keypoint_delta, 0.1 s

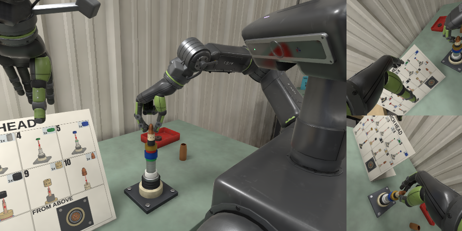R -55 206 534, 0 100 1, -97 0 24, 14, tips 15 32 125, 23 61 125, 6 61 125, -10 40 66, -22 39 60. L -239 111 375, -1 100 1, 42 2 -91, 96, tips 15 12 123, 21 -106 124, 4 -106 125, -13 -107 122, -28 -104 102. Base. Camera 429, 1 30 95, 100 -3 0

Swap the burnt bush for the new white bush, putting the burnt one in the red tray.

R501501501491501505505501494t500502500i500495500m500495500r500500500l500500500 L501500501499500499499500499 B500500500
